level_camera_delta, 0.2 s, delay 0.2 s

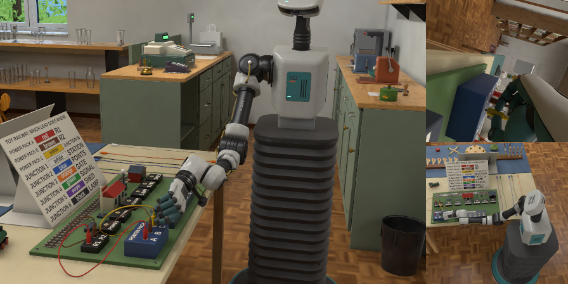R -157 580 1288, -82 44 -37, 41 -1 -91, 1, tips 16 35 107, 19 56 107, 7 45 62, -10 43 55, -22 42 50. Base. Camera 1416, 1 26 96, 100 -2 0

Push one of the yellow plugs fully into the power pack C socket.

R501515501501500499499t504516492i504484489m500500500r500500500l500500500 B500500500
